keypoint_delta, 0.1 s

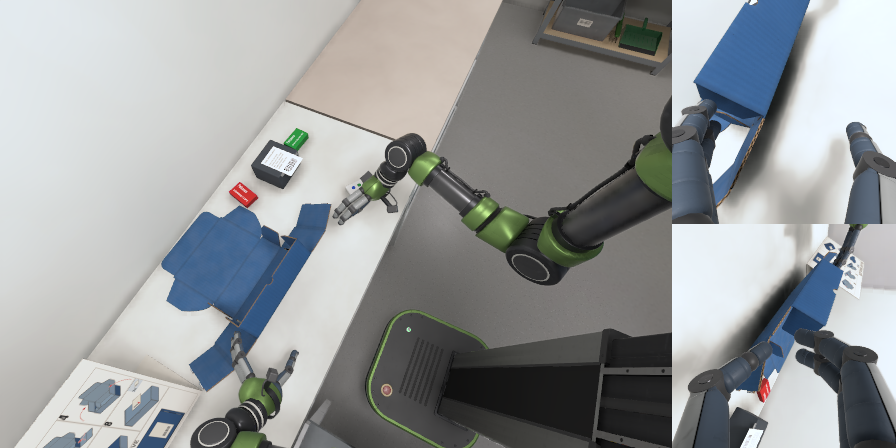R -12 750 369, -75 43 -51, -25 -89 -38, 23, tips 0 -21 145, 12 19 146, -12 19 146. L -197 789 46, -12 54 83, 84 50 -20, 126, tips 0 75 145, 12 -74 146, -12 -73 147. Base. Camera 903, -4 91 42, 100 4 0

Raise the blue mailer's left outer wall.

R500500501501503501499495498t500500501i500500500m500500500 L498497500496502499498498500t500496500i500505500m500504499 B500500500
